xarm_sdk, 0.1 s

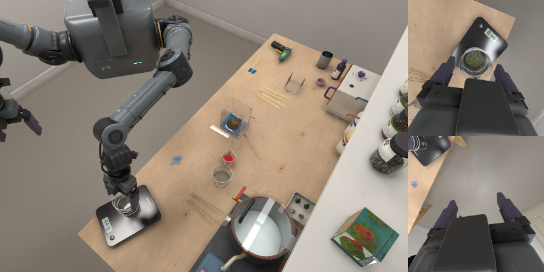R 430 -317 377, 0 0 -100, 0 -100 0, 94. L 626 -69 178, 19 -18 -97, -69 -72 0, 94. Base. Camera 998 121 1032, -54 14 -83, 24 97 1
right.set_servo_cartesian([430.1, -317.0, 377.0, -180.0, 0.0, 0.0])
right.set_gripper_position(850)
left.set_servo_cartesian([626.2, -68.8, 178.0, -180.0, -15.2, -43.8])
left.set_gripper_position(846)
base.move(0.0, 0.0, 0.0)

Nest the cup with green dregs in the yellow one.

right.set_servo_cartesian([430.3, -317.0, 377.1, -180.0, 0.0, 0.0])
left.set_servo_cartesian([624.3, -67.7, 214.2, -180.0, -15.1, -43.9])
left.set_gripper_position(850)
base.move(0.0, 0.1, 0.0)
